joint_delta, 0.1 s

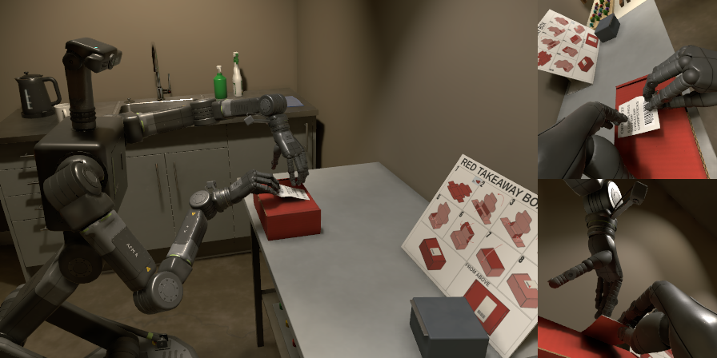R joints 34 13 -57 112 -64 -63 80, 541 -6 975, 94 8 -34, 35 -12 93, 0, tips 15 40 124, 21 51 126, 4 53 125, -13 48 121, -28 49 109. L joints 97 24 -79 71 96 -74 -15, 583 63 985, -7 12 -99, -46 88 14, 96, tips 15 12 123, 20 -102 125, 4 -106 125, -13 -106 121, -28 -104 102. Torso joints 240. Base. Camera 382 -1201 1530, 11 91 -40, 99 -13 -3

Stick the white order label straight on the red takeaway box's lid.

R488503494490481503520500t500505499i500496499m500498499r500500499l500500500 L485504489507495520499500t500500500i500495498m500500500r500500500l500500500 T501 B500500500
